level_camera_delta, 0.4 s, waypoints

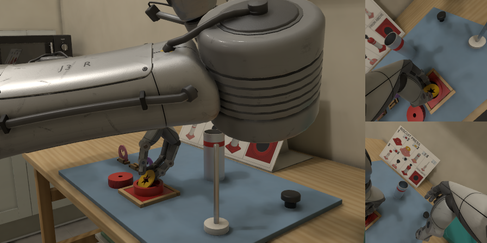R 69 123 718, -1 100 -1, 71 1 71, 84, tips 10 1 133, 25 102 135, 7 101 135, -11 102 132. L -81 299 797, -40 89 -21, -79 -45 -42, 14, tips 16 -34 134, 25 -65 135, 7 -64 135, -11 -61 131. Camera 365, 0 23 97, 100 2 0

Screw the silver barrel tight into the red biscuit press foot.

R500534593501500499499t500500500i500500500m500500500r500500500 L504501502520500462501t500499500i500499500m500499500r500494500
